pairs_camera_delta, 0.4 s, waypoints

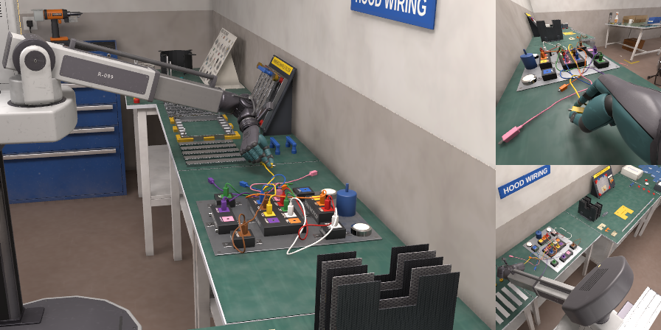R 69 -6 1959, 59 81 0, -42 30 -86, 0, tips 16 38 122, 16 61 122, 7 32 70, -8 28 65, -17 31 57. Base. Camera 678, 0 -95 -33

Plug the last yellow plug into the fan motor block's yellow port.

position x=+3 y=-46 z=-32 rotation rx=+2.1 ry=-7.6 rz=+3.2 thumb thumb_x=+1 thumb_y=+13 thumb_z=-5 index index_x=+2 index_y=-12 index_z=-3 middle middle_x=+0 middle_y=+0 middle_z=+1 ring ring_x=+0 ring_y=+0 ring_z=-2 little little_x=+1 little_y=+0 little_z=+1 | base forward=+0 left=+0 turn_left=+0.0
